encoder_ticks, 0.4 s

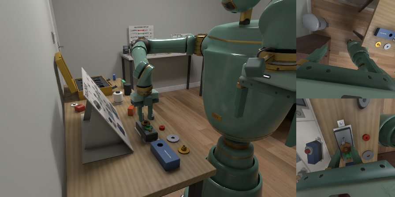R joints 99 31 -103 106 -121 92 -42, 454 -110 82, 0 1 -100, -100 -1 0, 33. L joints 0 122 17 123 148 -93 66, 370 347 275, 0 0 -100, 0 -100 0, 110. Torso joints 302. Base. Camera 717 570 476, -35 -86 -38, -92 38 -1
3170,2398,877,3255,673,3099,1566,33,2046,3437,2244,3453,3735,985,2796,110,302,0,0,2048

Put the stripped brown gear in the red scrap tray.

3157,2394,871,3251,662,3087,1574,33,2046,3437,2244,3453,3735,985,2796,110,302,0,0,2048
